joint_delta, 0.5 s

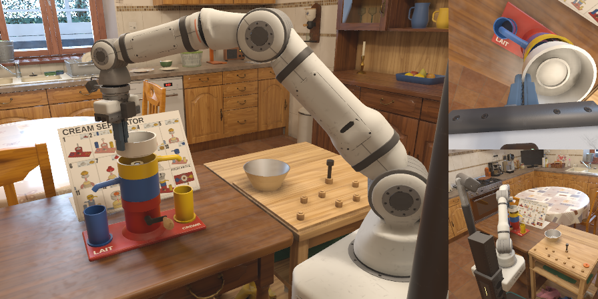R joints -32 38 64 0 78 8, 606 342 286, 0 0 -100, 41 -91 0, 2. Torso joints 486. Base. Camera -256 676 582, 75 -57 -33, -61 -79 -3

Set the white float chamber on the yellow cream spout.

R501507499500493498498
